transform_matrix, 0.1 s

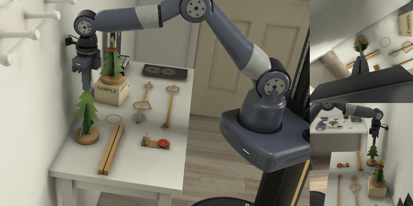R 605 -278 218, 1 -1 -100, -71 -70 0, 2. Base. Camera 960 840 867, -42 -75 -52, -89 45 8
matrix: 0.699 -0.715 0.010 0.605 -0.715 -0.699 -0.009 -0.278 0.014 -0.001 -1.000 0.218; gripper: 0.002
base: 0.000 0.000 0.000

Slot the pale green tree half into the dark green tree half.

matrix: 0.699 -0.715 0.010 0.605 -0.715 -0.699 -0.009 -0.279 0.013 -0.001 -1.000 0.212; gripper: 0.000
